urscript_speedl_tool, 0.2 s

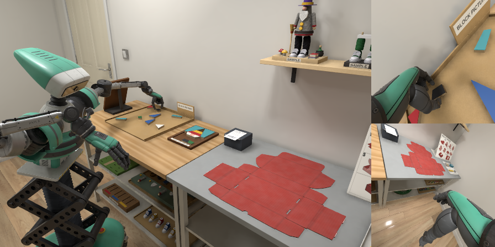R -286 499 826, 0 100 0, 100 0 -8, 96, tips 15 -12 123, 21 106 124, 4 106 125, -13 107 122, -28 104 102. L -237 684 1945, -2 100 1, -87 -1 -49, 23, tips 15 -20 124, 15 -74 125, 7 -43 74, -10 -40 66, -22 -39 59. Base. Camera 725, -1 39 92, 100 3 0

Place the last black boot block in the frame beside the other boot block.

speedl(in_tool([0.000, 0.000, 0.000, 0.00, 0.00, 0.00]), a=5) # right
rq_move(0) # right
set_thumb([0.000, 0.000, 0.000]) # right
set_index([0.000, 0.000, 0.000]) # right
set_middle([0.000, 0.000, 0.000]) # right
set_ring([0.000, 0.000, 0.000]) # right
set_little([0.000, 0.000, 0.000]) # right
speedl(in_tool([0.004, 0.003, 0.043, 0.00, 0.00, 0.00]), a=5) # left
rq_move(193) # left
set_thumb([0.000, 0.000, 0.000]) # left
set_index([0.000, 0.000, 0.000]) # left
set_middle([0.000, 0.000, 0.000]) # left
set_ring([0.000, 0.000, 0.000]) # left
set_little([0.000, 0.000, 0.000]) # left
set_base([0.000, 0.000, 0.00])
